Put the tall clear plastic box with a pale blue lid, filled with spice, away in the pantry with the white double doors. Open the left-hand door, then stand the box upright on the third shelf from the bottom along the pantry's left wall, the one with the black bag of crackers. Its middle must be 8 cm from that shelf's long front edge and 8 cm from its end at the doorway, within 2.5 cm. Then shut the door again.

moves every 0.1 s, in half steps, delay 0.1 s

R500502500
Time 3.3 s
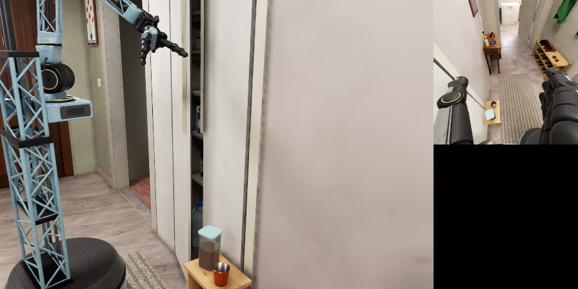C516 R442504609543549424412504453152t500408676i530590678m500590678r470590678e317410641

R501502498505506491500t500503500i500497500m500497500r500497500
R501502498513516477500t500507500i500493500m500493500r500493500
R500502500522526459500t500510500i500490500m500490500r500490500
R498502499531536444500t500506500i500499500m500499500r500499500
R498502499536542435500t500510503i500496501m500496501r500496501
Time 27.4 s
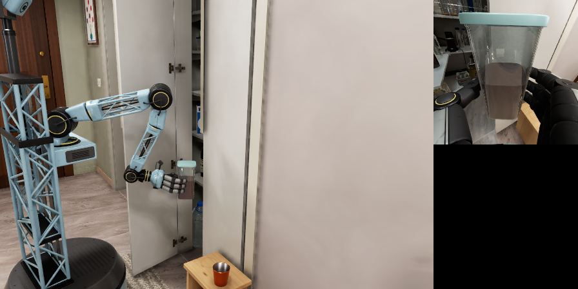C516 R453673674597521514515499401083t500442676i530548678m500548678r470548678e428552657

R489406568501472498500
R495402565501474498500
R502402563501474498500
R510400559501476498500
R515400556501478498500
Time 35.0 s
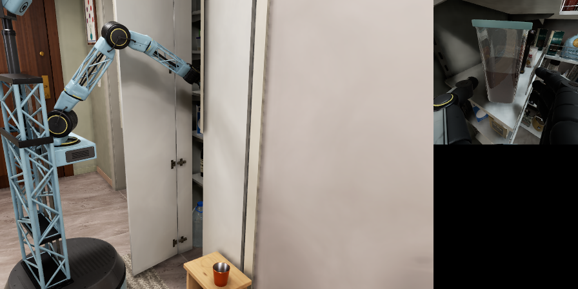C516 R493546774542520588590500457115t500429676i530568678m500568679r470568678e377483653

R502502442500508500500
R502500459500506500500
R502502480500504500500
R500500494
R498502499
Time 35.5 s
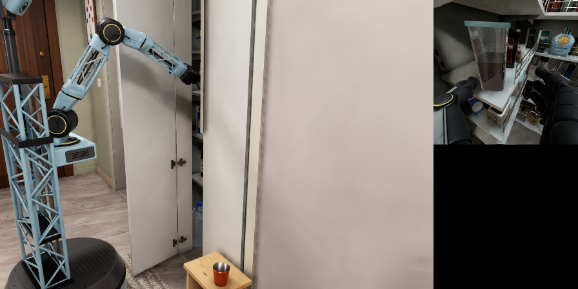C516 R494546764547520586588500452115t500429676i530569678m500568679r470568678e374480651

hold
hold
hold
R490514493
R477532485498500501500
R462554472495500503500
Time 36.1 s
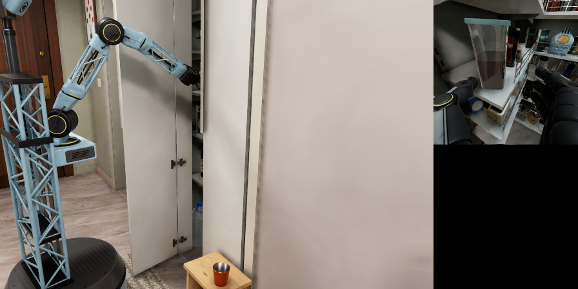C516 R493549762547521586588500452115t500429676i530569678m500568679r470568678e373480650

R452570463494498505500
R445584455494498505500e481490501
R443588452494498505500e482490503
R440588449493498504500
R440588447493496504500
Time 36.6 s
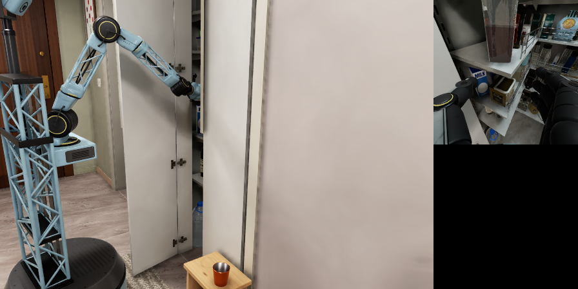C516 R479569751546527585588501452115t500429676i530569678m500568679r470568678e370478650

R442588443492496506500e495498494
R444588442494496507500e499500498
R442586441494496505500
R442586441494496505500e509504496
R443586439494496505500e513506498
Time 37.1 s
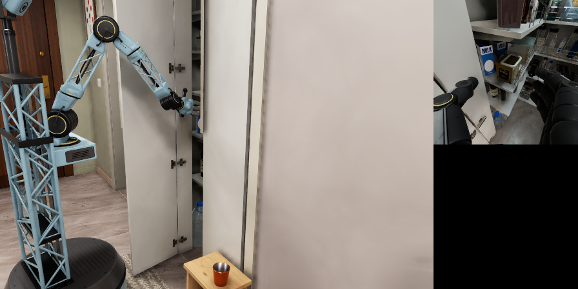C516 R465591736542533585589501455115t500429676i530569678m500568679r470568678e371478649

R445586438494494505500e518510497
R443586439494494505500e521512498
R443584439494494505500e526516495
R443586439494494505500e531518501
R443586438494496505500e534522499
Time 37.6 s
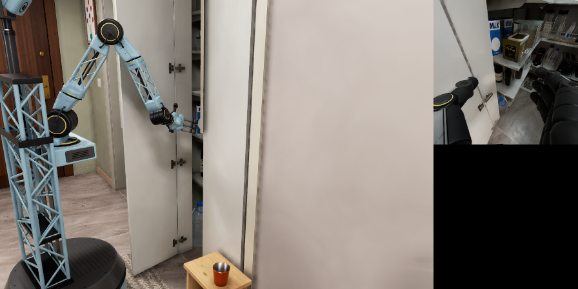C516 R451612720538538585591503458115t500429676i530569678m500568679r470568678e377482648

R443586439494496505500e538526497
R442584441494496505500e544530498
R442584441494494505500e548536499
R440586441494494505500e551542503
R440588443494494505500e556548495
